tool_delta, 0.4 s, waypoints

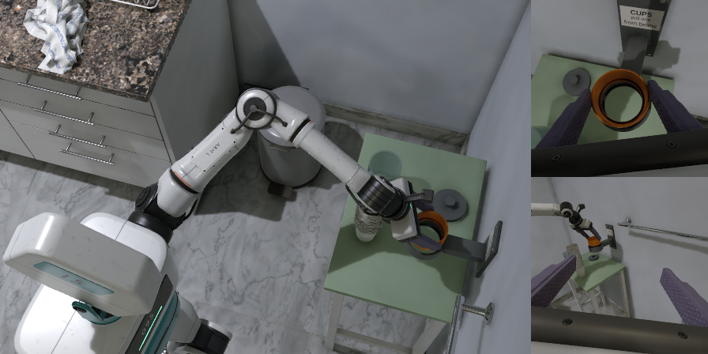R -189 1340 79, 83 21 52, 46 28 -84, 128. L 322 1540 617, 57 82 4, 7 0 -100, 84. Base. Camera 1782, -4 90 44, 100 4 0

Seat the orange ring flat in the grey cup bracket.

R500500500 L494501507500499500493 B500500500
